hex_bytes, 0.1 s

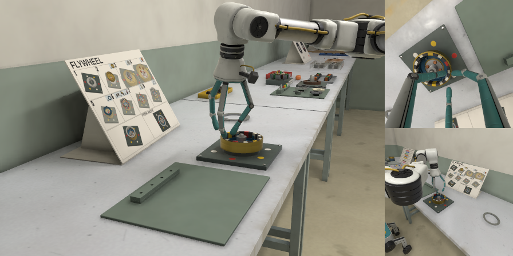R 90 286 1018, -3 99 15, -99 -1 -10, 33, tips 0 -15 199, 13 7 200, -34 20 199. Base. Camera 356, 0 26 96, 100 0 0

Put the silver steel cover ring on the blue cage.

7FD7FE7D5800800800CE8800800800800800800800800800800800800
